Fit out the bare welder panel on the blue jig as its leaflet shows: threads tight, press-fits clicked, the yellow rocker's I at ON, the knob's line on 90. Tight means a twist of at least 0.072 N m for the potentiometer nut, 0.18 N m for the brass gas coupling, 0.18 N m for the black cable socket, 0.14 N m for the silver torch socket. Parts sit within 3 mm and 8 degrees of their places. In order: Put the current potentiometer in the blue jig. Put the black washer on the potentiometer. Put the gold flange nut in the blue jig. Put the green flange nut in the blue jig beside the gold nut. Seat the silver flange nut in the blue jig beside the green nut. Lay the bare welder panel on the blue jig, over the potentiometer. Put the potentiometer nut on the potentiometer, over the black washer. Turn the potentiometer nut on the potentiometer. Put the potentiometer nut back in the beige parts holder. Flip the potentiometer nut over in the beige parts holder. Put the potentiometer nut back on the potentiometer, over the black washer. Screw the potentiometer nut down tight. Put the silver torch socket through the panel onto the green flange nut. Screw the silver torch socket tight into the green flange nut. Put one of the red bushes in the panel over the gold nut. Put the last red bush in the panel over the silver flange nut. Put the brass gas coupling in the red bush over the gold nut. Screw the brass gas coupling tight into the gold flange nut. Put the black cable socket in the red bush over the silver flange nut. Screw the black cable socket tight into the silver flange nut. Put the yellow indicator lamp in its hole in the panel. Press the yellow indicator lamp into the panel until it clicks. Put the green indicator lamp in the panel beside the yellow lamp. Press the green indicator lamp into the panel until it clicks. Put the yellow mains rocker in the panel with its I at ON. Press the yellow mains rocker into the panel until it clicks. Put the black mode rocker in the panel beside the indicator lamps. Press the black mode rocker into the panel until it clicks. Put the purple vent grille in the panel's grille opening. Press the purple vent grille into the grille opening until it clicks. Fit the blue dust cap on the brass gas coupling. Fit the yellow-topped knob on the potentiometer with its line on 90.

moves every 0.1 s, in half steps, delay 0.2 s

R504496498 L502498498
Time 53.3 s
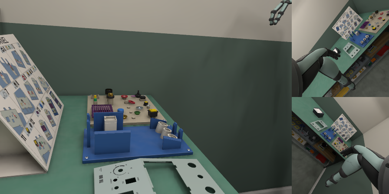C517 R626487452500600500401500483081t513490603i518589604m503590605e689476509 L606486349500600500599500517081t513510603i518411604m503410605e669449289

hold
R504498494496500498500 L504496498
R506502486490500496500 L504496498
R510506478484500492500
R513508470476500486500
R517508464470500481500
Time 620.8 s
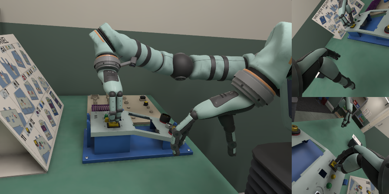C517 R485554373500600500526500403004t513531604i520548605m505548605e534529435 L529549333500600500600500498081t513510603i517412605m503412605e582498263

R502506502
R502506502
R502508502i501500500
R503512504
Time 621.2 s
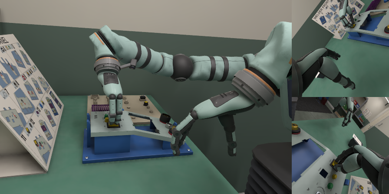C517 R485555373500600500526500403005t513530604i519548605m505548605e534530435 L529549333500600500600501498081t513510603i517412605m503412605e582498263

R503516504
R501518504m501501501
R501520504t500501500i501502501m501502502
hold
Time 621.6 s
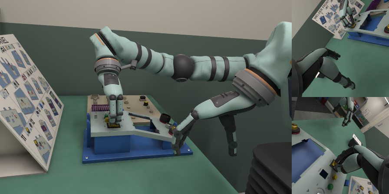C517 R485556373499600499526499403004t513530604i520546604m505547604e534530435 L530549333499600500600501498081t513510603i517412605m503412605e582498263

Rm500503502
Ri501504502m500504502
Rt500502500m500505502
R501518506i501505502
R501514506i501506502m500505502
R501508506
R501502506t501502499i502506502m501505502
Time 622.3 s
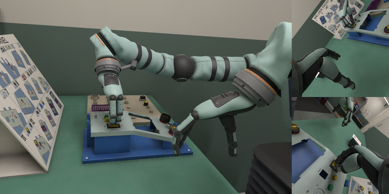C517 R485556373500600499526499403004t512530605i519546604m505546605e534530435 L530549333499600501600501498081t513510603i517412605m503412605e582498263

R501494504i502506502
R502482502t500499500
R506476501
Ri499498499m499498499
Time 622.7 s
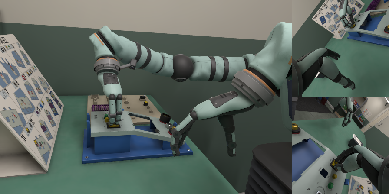C517 R484555374500600500526500403005t513532604i520550606m506550606e534530435 L529550333500600500600500498081t513510603i517412605m503412605e582498263

Ri499496499m499497499
Ri499496499
hold
Rm500499500
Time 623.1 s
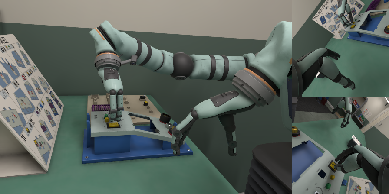C517 R485553373500600500526500403007t513531605i521550606m505550606e534528435 L529549333499600500600501498081t513510603i517412605m503412605e583498263

hold
Rt500497501i500504501m500498498
Rt499486502i499516502m499491490
Rt500472501i497529501m499486474
Rt500465498i495534498m500490466
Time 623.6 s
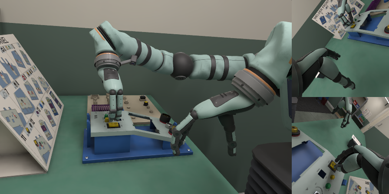C517 R485553373500600500526500403006t513530605i520549606m505548605e534528435 L529549333500600500600500498081t513510603i517412605m503412605e583498263

Rt501471497i496527496m501498468
Ri495515496m501502481
Rt500492498
hold
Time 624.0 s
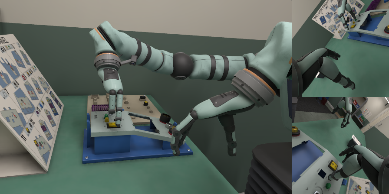C517 R485553373500600500526500403049t513498605i516583606m505535570e534528435 L529549333500600500600500498081t513510603i517412605m503412605e582498263

hold
hold
R506488529500514500500t500510501i500489502
R512482557500526500500t500516501i500483502
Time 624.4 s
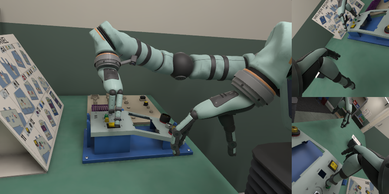C517 R485553373500600500526500403061t513490603i513589603m505537562e534528435 L529549333500600500600500498081t513510603i517412605m503412605e582498263

R516490576498532500500t500515501i500483501
R517500584498536498500t500513500i500488500
R518506588500538498500t500513500i500488500
R518506586500538498500t500506500i500495500
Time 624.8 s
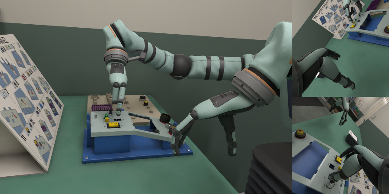C517 R486551383499600500510500400040t513503604i513574605m505537562e535531450 L529549333500600501600500498081t513510603i517412605m503412605e583498263

R518506586500538498500t501521497i501480497m500500498
R518508586500538498500t500502500i500497500m500499500
R517508584500536498500t500502500i500498500m500500501e548494576
R515508585500536498500t501508498i501492498m500500501
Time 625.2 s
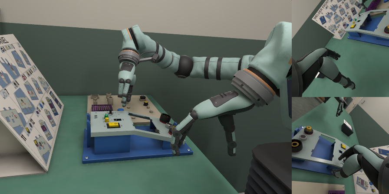C517 R490553405499600500477500403015t513520604i513558604m505537561e543534472 L529549333500600501600500498081t513510603i517412605m503412605e583498263

R517508584500536500500t500500501i500501500
R517508584502536500500
R515508583502536498500t499495501
R515510583500538498500i499503501
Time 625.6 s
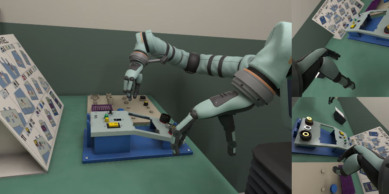C517 R494556424499600500451499413011t513522604i514555604m505537562e555532489 L529549333500600500600500498081t513510603i517412605m503412605e583498263

R517510584500538500500
R517508584500536500500
R517508582500536500500
R517510582502536500500
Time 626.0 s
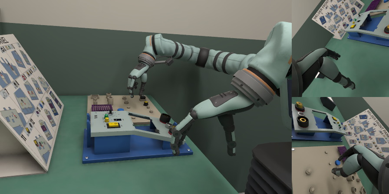C517 R497558442500600500428499431017t513519604i513560606m505537562e570526501 L529549333500600500600500498081t513510603i517412605m503412605e582498263

R517510584502538498500
R517508582500538500500
R518506578500534500500
R516506570500530500500
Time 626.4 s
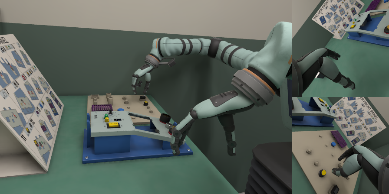C517 R500561461500600500411500454017t513519604i513560606m505537562e584515506 L529549333500600500600500498081t513510603i517412605m503412605e582498263

R513504553502524500500
R509502533502516500500
R506500519500508500500
R506498509500504500500
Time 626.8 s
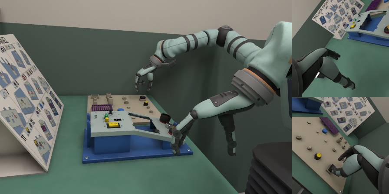C517 R502563475500600500404500473017t513518604i513560606m505537562e592501505 L529549333500600500600500498081t513510603i517412605m503412605e582498263

hold
hold
hold
hold
hold
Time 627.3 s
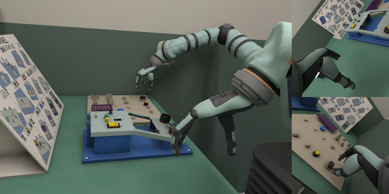C517 R503563476500600499403500476017t513518604i513560606m505537562e593499504 L529549333500600500600500498081t513510603i517412605m503412605e582498263

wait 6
R503510493
R504522489502498500500
R504524491
R503520495
R504514499
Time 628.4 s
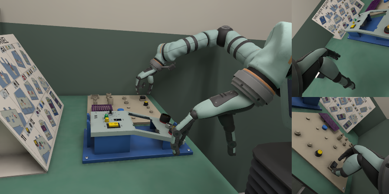C517 R503567475500600500403500475017t513518604i513560606m505537562e592501505 L529549333500600500600500498081t513510603i517412605m503412605e582498263

R504508499
R504502499
hold
hold
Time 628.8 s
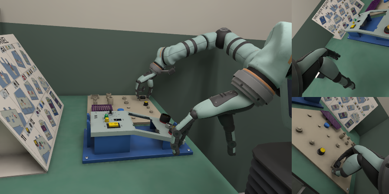C517 R503570475500600500403500475017t513518604i513560606m505537562e591503506 L529549333500600500600500498081t513510603i517412605m503412605e582498263

Rt500503500i500496500
Rt500505500i500494500
Rt500505500i500494500
Rt500505500i500493500
Rt500502500i500493500
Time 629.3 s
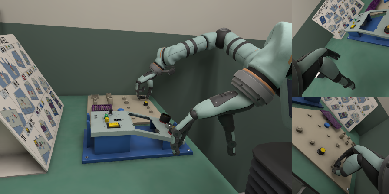C517 R503570475500600500403500475013t513521604i513557606m505537562e591504506 L529549333500600500600500498081t513510603i517412605m503412605e582498263

Rt501503499i501495498
Rt501508498i502491497m500500498
Rt501513496i502489495m500500497
hold
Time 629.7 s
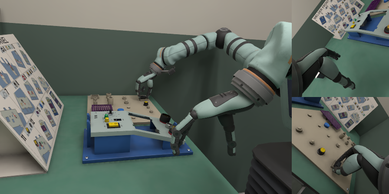C517 R503570475500600500403500475010t513522605i513553606m505537562e591503506 L529549333500600500600500498081t513510603i517412605m503412605e582498263

R504490499t501513496i502488496m500500497
R504484499t501510497m500500497
R502478500
R501476494i501489497m500500497
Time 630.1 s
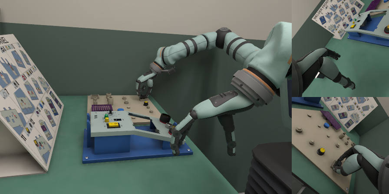C517 R503570475500600500403500475007t513525604i513552605m505537559e591503506 L529549333500600500600500498081t513510603i517412605m503412605e582498263

R496478460
R490478422
R484476403t501511497m500500498
R483476397
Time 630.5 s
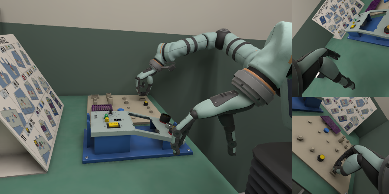C517 R502565469500600500403501475007t513525604i513552605m505537556e591504506 L529549333500600500600500498081t513510603i517412605m503412605e582498263

R483476395
R484474393m500501498
R484474393
R485476395
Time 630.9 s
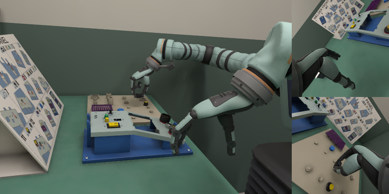C517 R497561446500600500403501475007t513525604i513552605m505537554e576523504 L529549333500600500600500498081t513510603i517412605m503412605e582498263

R485478395
R483476395
R483476395
R485478397498502502500
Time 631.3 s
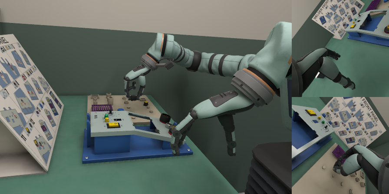C517 R494557426501600501403501475007t513525604i513552605m505538552e558530491 L529549333500600500600500498081t513510603i517412605m503412605e582498263

R485478397
R483482397
R485494407
R490504422
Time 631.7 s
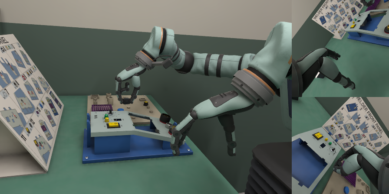C517 R489552400500600501403500476007t513525604i513552605m505538552e543529473 L529549333500600500600500498081t513510603i517412605m503412605e582498263

R494508448
R496510470
R497506486
R501502494
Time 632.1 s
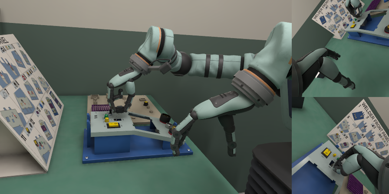C517 R486553385500600501403500476007t513525604i513552605m505538552e537529457 L529550333500600500600500498081t513510603i517412605m503412605e582498263

hold
hold
hold
hold
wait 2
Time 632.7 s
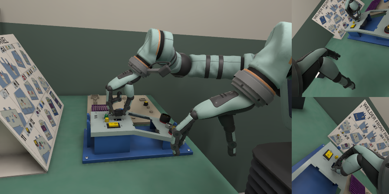C517 R486554383500600500403500476007t513525604i513552605m505538552e536530455 L529549333500600500600500498081t513510603i517412605m503412605e582498263

hold
hold
hold
R500498502
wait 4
R502498502502504502500
R500502500504506501500
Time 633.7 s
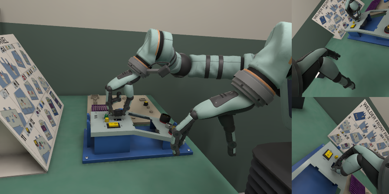C517 R486554383500600500403500476007t513525604i513552605m505538552e536530456 L529549333500600500600500498081t513510603i517412605m503412605e582498263

R500504500
R502506500
R504506501
R502506502
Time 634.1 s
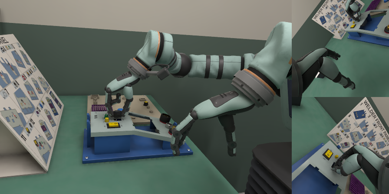C517 R485556383499600502402500479007t513525604i513552605m505538552e536530455 L529549333500600500600500498081t513510603i517412605m503412605e582498263

hold
hold
Rt501509498i501491497
Rt500504499i500496499
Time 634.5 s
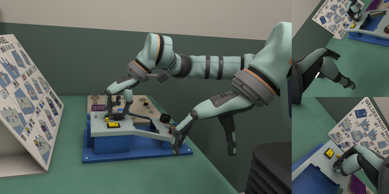C517 R486557383499600502402500479007t513525604i513552605m505538552e536531455 L529549333500600500600500498081t513510603i517412605m503412605e582498263

Rt500499500i500501500
Rt500499500
Rt500498500i500502500
Rt500498500i500502500
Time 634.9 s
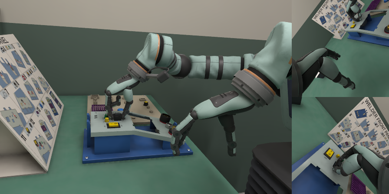C517 R486557383499600502402500479009t513524604i513553605m505538552e536531455 L529549333500600500600500498081t513510603i517412605m503412605e582498263

Rt500497500i500503500
Rt500498500
Rt501500500
Rt500501500
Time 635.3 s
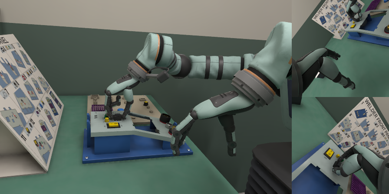C517 R486557383499600502402500479013t513521604i513556605m505538552e536531455 L529549333500600500600500498081t513510603i517412605m503412605e582498263

hold
R502494502
R502490502
R504484501498500498500t500499500i500502500m500499504
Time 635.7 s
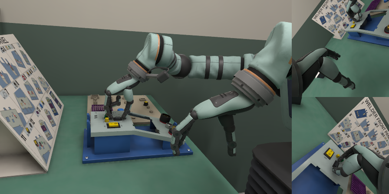C517 R486557383499600502402500479013t513522604i513557605m505538552e536531455 L529549333500600500600500498081t513510603i517412605m503412605e582498263

R504480501496500499500m500500505
R502484502t500498500i500502500m500500505
Rm500500505
R502496502500500498500
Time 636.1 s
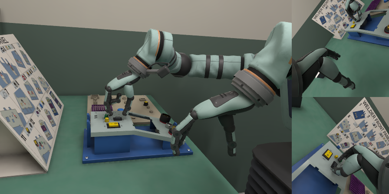C517 R486554383500600500402500479014t513521604i513558605m505537556e536530455 L529549333500600500600500498081t513510603i517412605m503412605e582498263

Rm500499503
Rm500500503
Rt500501500i500499500
Rt500504500i500495500
hold
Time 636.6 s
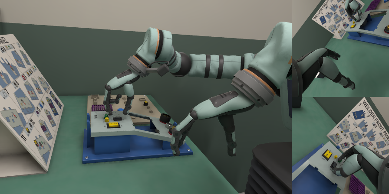C517 R486554383501600500402501479015t513520604i513559605m506537561e536530455 L529549333500600500600500498081t513510603i517412605m503412605e582498263

Ri500495500
Rt500503500i500495500
Ri500495500
Rt500503500i501495500
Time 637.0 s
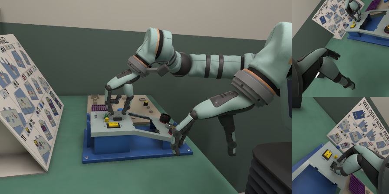C517 R486554383501600500402501479009t513524604i513554605m506537562e536530455 L529549333500600500600500498081t513510603i517412605m503412605e582498263

Rt500503500i501495500
Rt500503500
Rt500503501i500498500
Rt500503501
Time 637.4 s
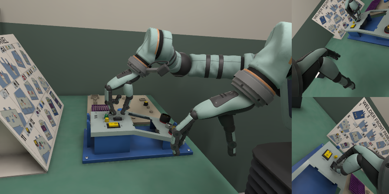C517 R486554383501600500402501479003t513527604i514548606m506537562e536530455 L529549333500600500600500498081t513510603i517412605m503412605e582498263

Rt500504500
Rt500505498i501495498
R502498502t500502500i500499500
R502500502i500501500
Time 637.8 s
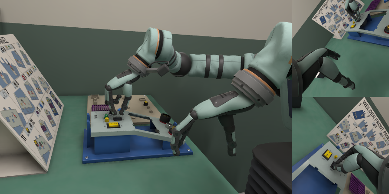C517 R486554383501600500402501479000t513530605i514547606m506537562e536530455 L529549333500600500600500498081t513510603i517412605m503412605e582498263

R502502502
R502504502
R502506502
R502506500
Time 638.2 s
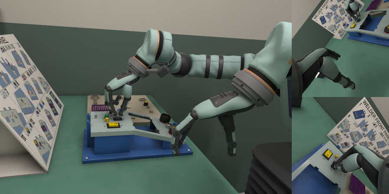C517 R486555383501600500402501479000t513531605i514547605m506537562e536530455 L529549333500600500600500498081t513510603i517412605m503412605e582498263

R502506500
R502508502
R502512502
R502514502
